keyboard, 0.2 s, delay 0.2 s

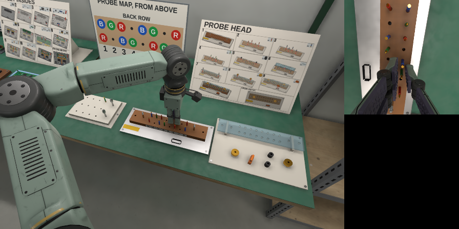R 5 565 445, 0 100 0, 21 0 98, 12. Base. Camera 621, -1 77 63, 100 1 0

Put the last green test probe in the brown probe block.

> a8 r22 w4 z3
